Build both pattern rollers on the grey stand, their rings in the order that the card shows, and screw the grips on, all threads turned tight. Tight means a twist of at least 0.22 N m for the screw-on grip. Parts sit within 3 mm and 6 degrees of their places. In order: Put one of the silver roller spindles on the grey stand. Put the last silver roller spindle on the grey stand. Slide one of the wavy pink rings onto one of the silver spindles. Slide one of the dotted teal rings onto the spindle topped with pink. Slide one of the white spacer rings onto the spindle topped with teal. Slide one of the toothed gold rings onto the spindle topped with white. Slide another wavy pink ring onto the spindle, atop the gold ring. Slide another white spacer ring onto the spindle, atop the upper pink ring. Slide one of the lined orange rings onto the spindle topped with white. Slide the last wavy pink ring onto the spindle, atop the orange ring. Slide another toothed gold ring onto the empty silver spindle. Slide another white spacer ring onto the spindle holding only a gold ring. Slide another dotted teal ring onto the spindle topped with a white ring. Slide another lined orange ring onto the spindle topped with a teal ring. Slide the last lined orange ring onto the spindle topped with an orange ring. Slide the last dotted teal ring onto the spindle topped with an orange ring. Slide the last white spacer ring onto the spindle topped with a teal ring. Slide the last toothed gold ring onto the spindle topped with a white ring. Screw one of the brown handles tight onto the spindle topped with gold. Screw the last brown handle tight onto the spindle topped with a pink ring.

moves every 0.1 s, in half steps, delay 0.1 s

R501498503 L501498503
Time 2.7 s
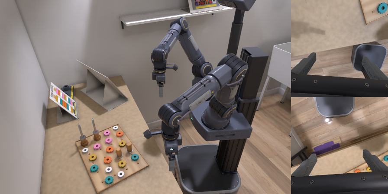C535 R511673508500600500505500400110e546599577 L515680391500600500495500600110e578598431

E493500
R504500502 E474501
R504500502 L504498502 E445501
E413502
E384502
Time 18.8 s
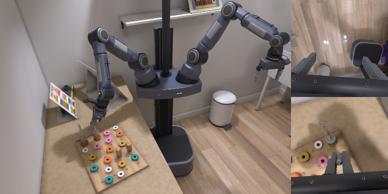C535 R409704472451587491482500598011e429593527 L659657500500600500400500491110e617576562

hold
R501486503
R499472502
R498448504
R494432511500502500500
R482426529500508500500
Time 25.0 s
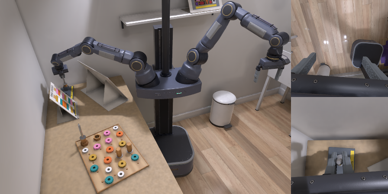C535 R317702619480586546592500540011e398621574 L659657500500600500400500491110e617576562

hold
R501502498
R501498498498500499523
hold
R502498501500500500500
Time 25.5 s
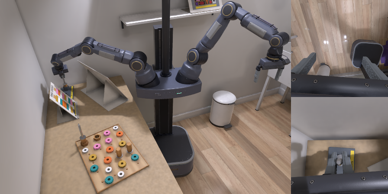C535 R317702619480587546592500540011e398621574 L659657500500600500400500491110e617576562

hold
hold
hold
R502496501
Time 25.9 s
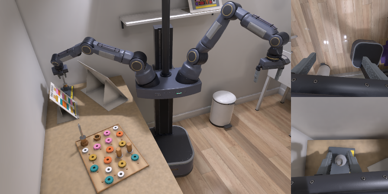C535 R317702619480587546592500540034e398621574 L659657500500600500400500491110e617576562

R502486501
R503470499
R506444494
R509426487500502500506
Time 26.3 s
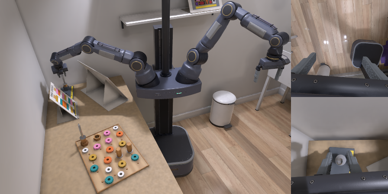C535 R317698619480587546592500540034e399620573 L659657500500600500400500491110e617576562

R516434474500512500500
R523454465500524500500
R528474456500534500500
R532482453500538500500
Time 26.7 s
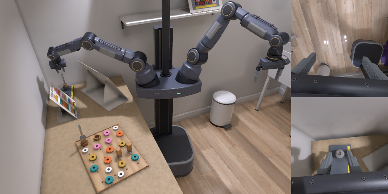C535 R321686612485587548596500529039e402612570 L659657500500600500400500491110e617576562

R534488450500540500500
R535492446500540500500
R537496443500540500500
R537498443498540499500
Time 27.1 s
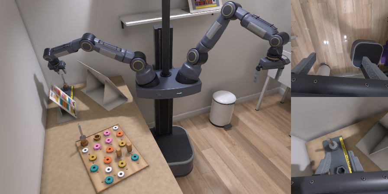C535 R327684601499587550600500501040e402612563 L659657500500600500400500491110e617576562

R537498443498540499500
R536498440501540498500
R537498438501540498500
R537498438500540500500
